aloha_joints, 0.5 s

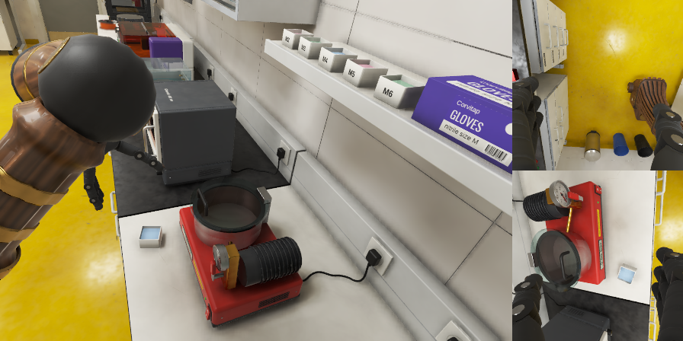R joints -4 134 117 -71 87 117, 392 -503 352, -15 -43 -89, -1 90 -44, 126, tips 0 -75 145, 23 74 147, 0 74 147, -23 74 147. L joints -37 138 30 -33 102 -127, 506 688 480, 0 0 -100, 0 -100 0, 126, tips 0 76 145, 23 -74 147, 0 -74 147, -23 -74 147. Torso joints 810. Camera -197 -504 790, 72 -39 -57, -40 -91 11
[-0.645, 2.402, 0.523, -0.583, 1.782, -2.210, 1.00, 0.000, 0.076, 0.145, 0.023, -0.074, 0.147, 0.000, -0.074, 0.147, -0.023, -0.074, 0.147, -0.067, 2.343, 2.045, -1.243, 1.511, 2.041, 1.00, 0.000, -0.075, 0.145, 0.023, 0.074, 0.147, 0.000, 0.074, 0.147, -0.023, 0.074, 0.147, 0.810]

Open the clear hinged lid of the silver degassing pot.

[-0.642, 2.401, 0.525, -0.585, 1.782, -2.211, 1.00, 0.000, 0.076, 0.145, 0.023, -0.074, 0.147, 0.000, -0.074, 0.147, -0.023, -0.074, 0.147, -0.335, 2.198, 2.171, -1.725, 1.514, 2.248, 1.00, 0.000, -0.075, 0.145, 0.023, 0.074, 0.147, 0.000, 0.074, 0.147, -0.023, 0.074, 0.147, 0.810]
